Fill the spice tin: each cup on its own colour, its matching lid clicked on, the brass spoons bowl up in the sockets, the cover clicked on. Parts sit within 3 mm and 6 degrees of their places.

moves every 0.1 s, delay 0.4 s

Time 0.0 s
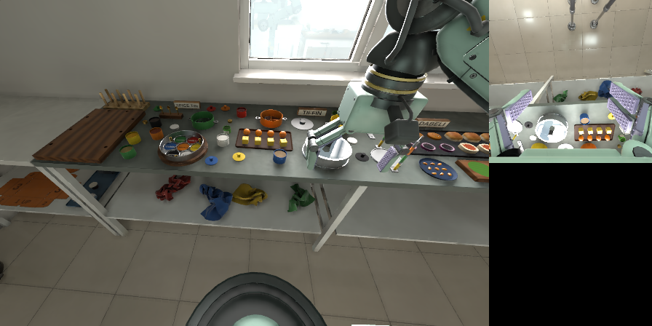C545 R548563312500600500401500514120e585541240

hold
B502502500
B509505501
B518511502
B526517503
B534522503
B541526504
B548530505
B552533506
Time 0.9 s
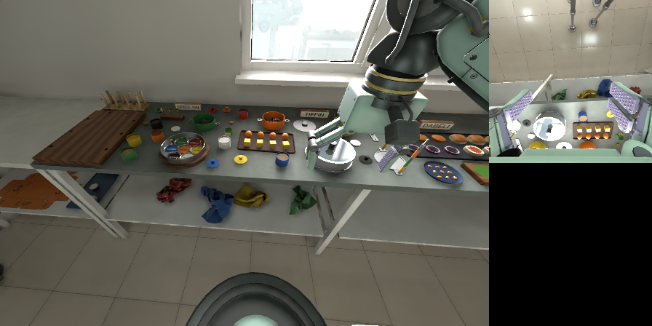C545 R548563312500600500401500514120e585541240

B556536506
B557538506
B558538506
B558537506
B557536506
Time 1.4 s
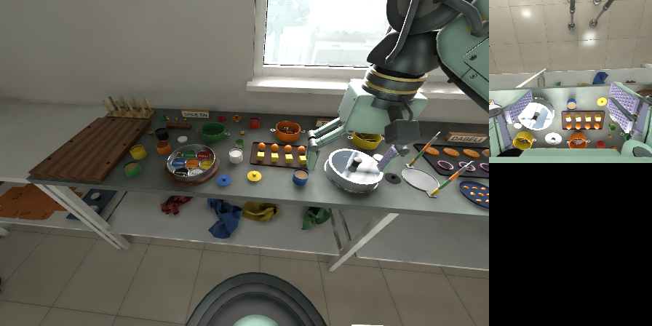C545 R548563312500600500401500514120e585541240

B553534505
B548531505
B542527504
B536523504
B527517503
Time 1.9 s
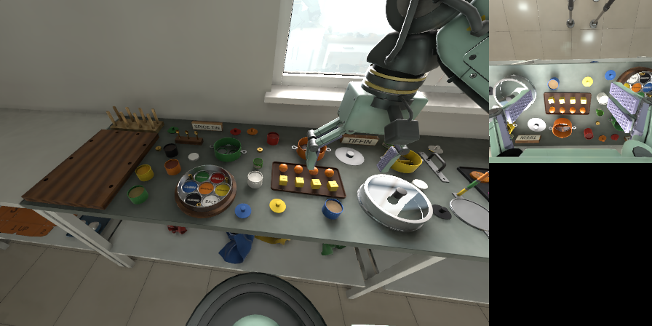C545 R548563312500600500401500514120e585541239

B520512502
B511507501
hold
hold
hold
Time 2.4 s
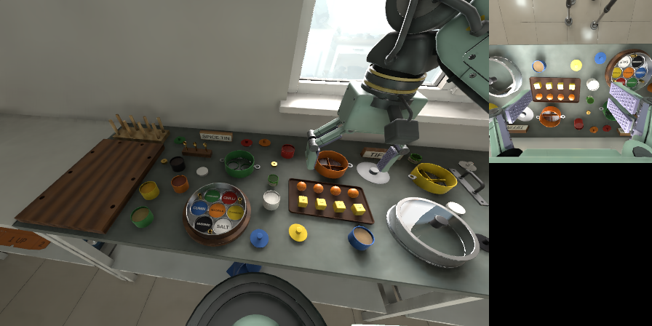C545 R548563312500600500401500514120e585541239

hold
hold
hold
hold
R503504500500504500460
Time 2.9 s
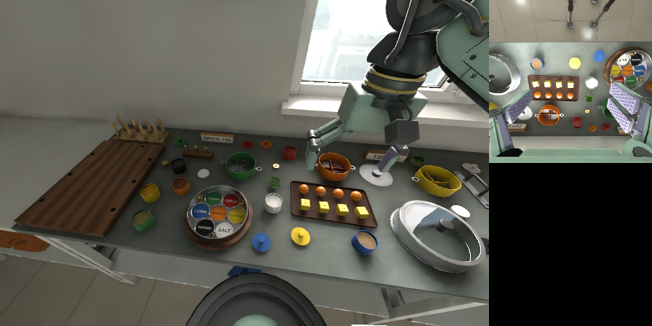C545 R548563312500600500401500514120e585541240

R507508500500508500460
R512514499500513500460
R515518499500517500460
R516520499500518500460
R517521499500519500460e499503484
R517522499500519500460e498502484
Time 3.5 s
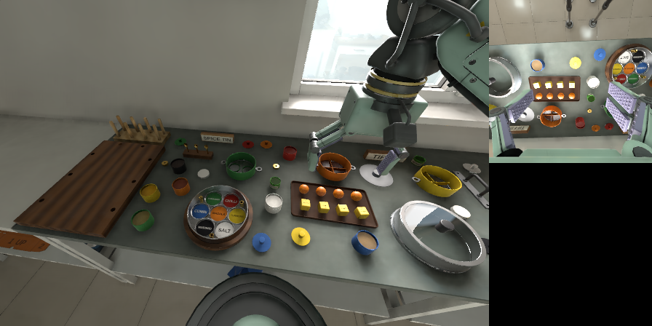C545 R550565312500600500402500521110e585542237

R518522499500519500460
R517521499501519500460
R517522499501520499460
R516522498500519499463
R516522499500519500500
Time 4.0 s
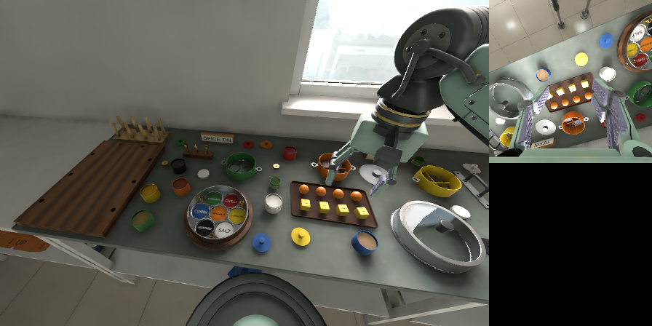C545 R559576312500600499415500553065e585544230

R517523499500519500500
R518524499500519500500
R517524499500519500500e498502492
R517524499500519500500
R517524499501519499500
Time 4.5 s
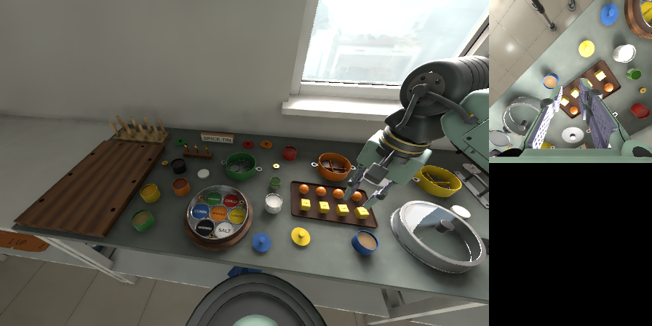C545 R568588311500600500440500580020e585547224

R517524499501519499500
R517525499500519500500
R517525499500519500500
R516525499500519500500
R516524499500518499500
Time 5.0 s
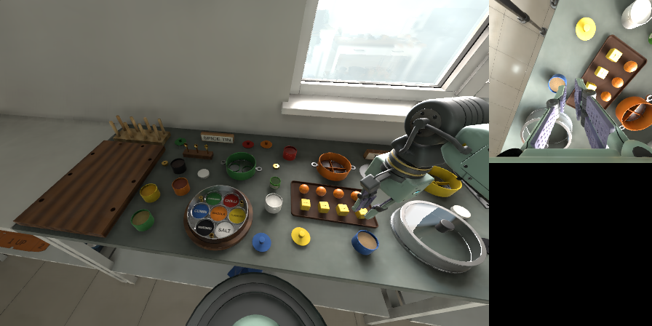C545 R577601310500600500472500596015e585549221

R513520499500515499500
R509514500501510500500
R505507500501505500500
hold
hold
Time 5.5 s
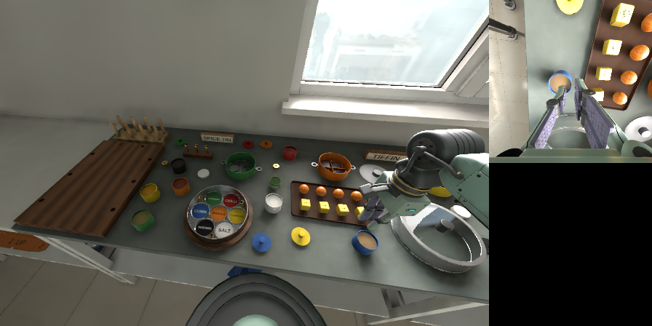C545 R586615310500600499506501600015e586553220

R499509501
R499518501
R499519501500501500500
R500514500
R500508500
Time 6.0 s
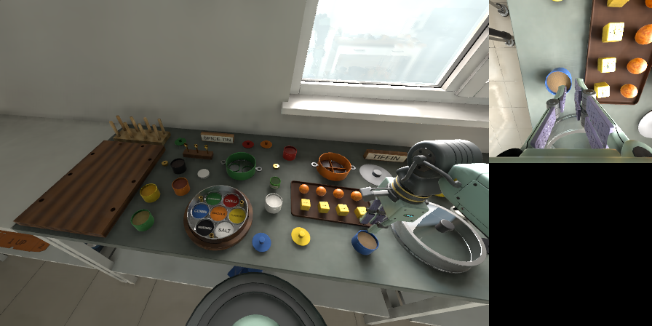C545 R588617310500600500512500599015e586555220

R500505500
R500503500
hold
hold
R500500500500500500485
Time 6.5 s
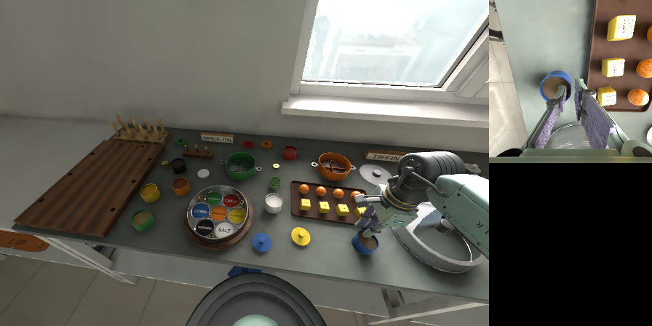C545 R588625310500600500513500599015e587558220

hold
hold
hold
hold
hold
